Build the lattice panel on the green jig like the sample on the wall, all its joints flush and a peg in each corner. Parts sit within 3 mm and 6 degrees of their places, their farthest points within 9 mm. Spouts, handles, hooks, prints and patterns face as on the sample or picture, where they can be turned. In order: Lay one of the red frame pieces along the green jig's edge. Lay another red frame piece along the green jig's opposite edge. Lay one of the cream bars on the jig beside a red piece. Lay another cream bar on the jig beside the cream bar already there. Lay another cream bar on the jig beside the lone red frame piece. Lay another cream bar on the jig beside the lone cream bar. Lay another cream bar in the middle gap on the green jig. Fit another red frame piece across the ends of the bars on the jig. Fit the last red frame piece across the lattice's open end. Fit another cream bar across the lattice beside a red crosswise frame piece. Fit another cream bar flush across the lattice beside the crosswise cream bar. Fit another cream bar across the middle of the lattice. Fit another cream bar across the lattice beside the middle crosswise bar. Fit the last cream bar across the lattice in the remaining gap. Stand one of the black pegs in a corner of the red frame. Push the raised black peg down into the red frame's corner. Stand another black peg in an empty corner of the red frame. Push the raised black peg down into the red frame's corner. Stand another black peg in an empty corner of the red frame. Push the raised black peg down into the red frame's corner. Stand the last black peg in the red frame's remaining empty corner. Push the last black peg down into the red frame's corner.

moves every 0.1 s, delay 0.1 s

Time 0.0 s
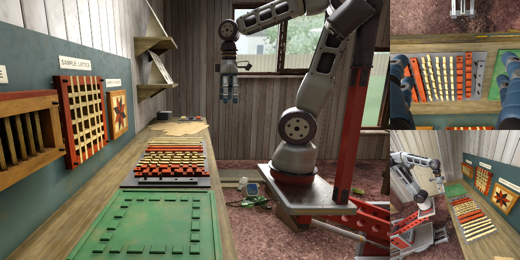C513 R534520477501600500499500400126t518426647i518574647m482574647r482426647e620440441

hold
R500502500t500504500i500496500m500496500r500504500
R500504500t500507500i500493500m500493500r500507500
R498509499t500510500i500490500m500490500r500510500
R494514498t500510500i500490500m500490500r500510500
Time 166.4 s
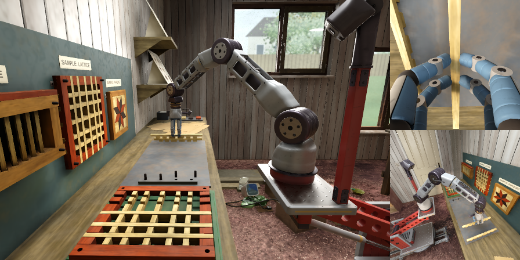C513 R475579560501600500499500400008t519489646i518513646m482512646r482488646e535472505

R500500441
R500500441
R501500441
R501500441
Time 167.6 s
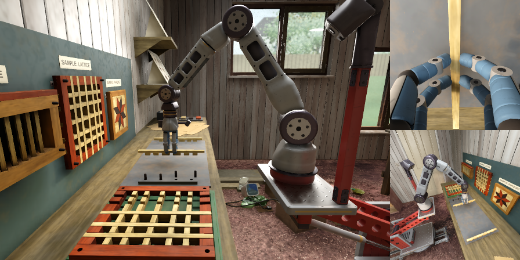C513 R474579487501600500499500400008t519489646i518513646m482512646r482488646e540452468

R501500441
R501500441
R500499441
R500500441499501500500
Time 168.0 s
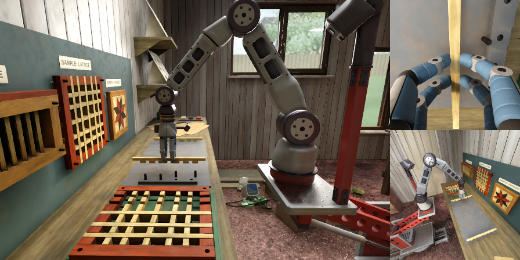C513 R474579463501600500499500400008t519489646i518513646m482512646r482488646e542450457

R500500441
R500500441
R500500440
R501500440
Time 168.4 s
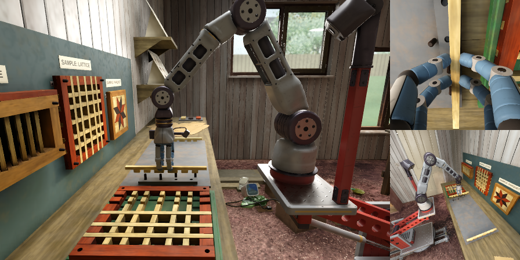C513 R474579439501600500498500400008t519488646i518513646m482512646r482488646e542450447

R501500441
R500500441
R500500442
R500500447
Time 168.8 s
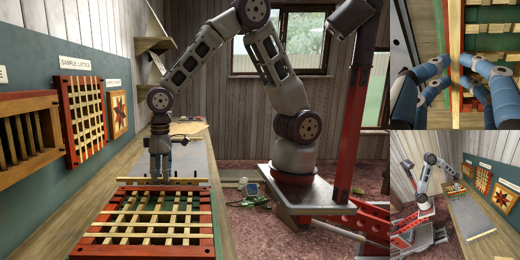C513 R474579415501600500498500400008t519489646i518513646m482512646r482488646e541452436

R500500454
R501500467
R500500479
R500504491
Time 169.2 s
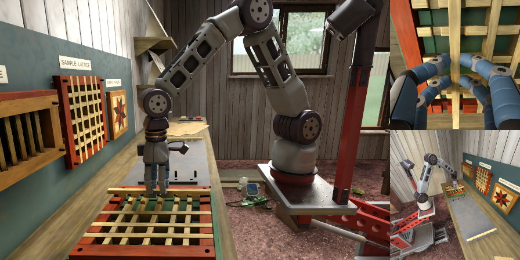C513 R474579399501600500498501400008t519489646i518513646m482512646r482488646e540454427

R500508497
R500507500
hold
hold
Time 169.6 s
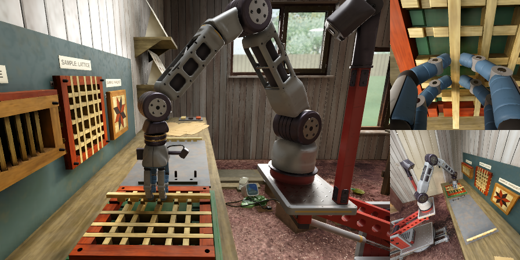C513 R474581397501600500498500400008t519488646i518513646m482512646r482488646e539456426

hold
R501503501t500513494i500480491m500480490r500519491
R501505501500499501500t500516493i500476489m500476488r500523488
R501507500t500516492i500476488
R500507499m500476488r500523488
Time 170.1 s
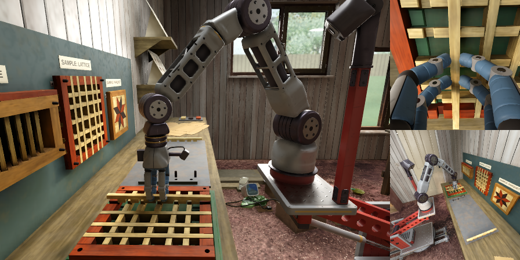C513 R474583397500600500498500400008t519489646i518512646m482512646r482488646e538456426

R500508500
R500509500
R500511500
R500512500
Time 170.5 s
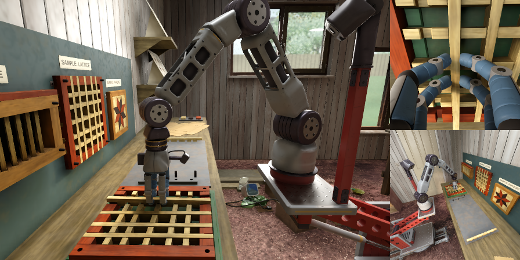C513 R474586397500600500499500400008t519489646i518512646m482512646r482489646e537457425

R500512500
R500512501
R500510500
R500513500
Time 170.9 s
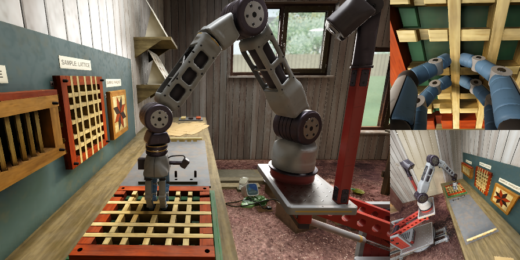C513 R474589397500600500499500400007t519489646i518512646m482512646r482489646e535458424

R500513500
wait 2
R500509501t500509496i500488495m500488495r500512495
R500506501t500501500i500499500m500499500r500501500
R500504501t500499500i500500501m500500501r500500501
R500502500i500499500m500500499r500499500
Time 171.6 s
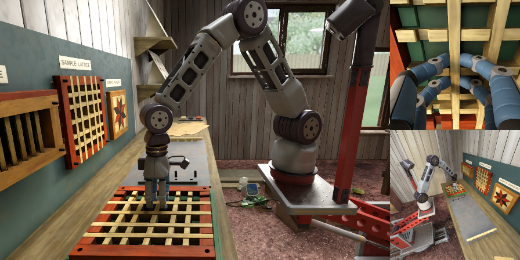C513 R474589397500600500499500400009t519488646i518513646m482513646r482488645e535459424

R500499500t500499499i500500499m500500499
R500498500t500499500i500500499m500500499r500499499
Rt500498500i500501499m500501500r500499500
R500497500
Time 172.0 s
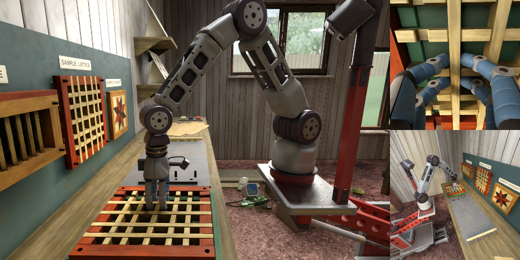C513 R474589397500600500499500400013t519486646i518515646m482514646r482486646e535459424

R500491500t500499500
R500484501
R500480506
R500482514t500499500m500501500r500499500
